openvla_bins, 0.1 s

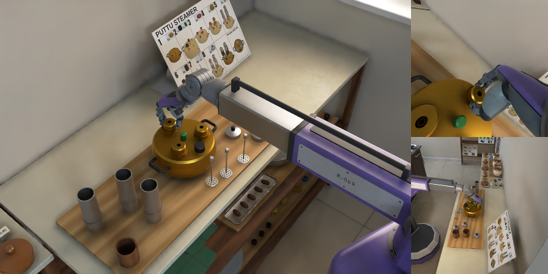R -114 -44 1480, 1 71 70, -83 -39 40, 34, tips 15 23 121, 24 72 123, 6 72 123, -8 29 69, -16 30 60. Base. Camera 1148, -1 -70 -71

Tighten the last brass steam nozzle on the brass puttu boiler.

127 128 128 128 157 156 54 127 124 129 128 130 128 128 130 128 128 128 127 128 128 128 128 128 128
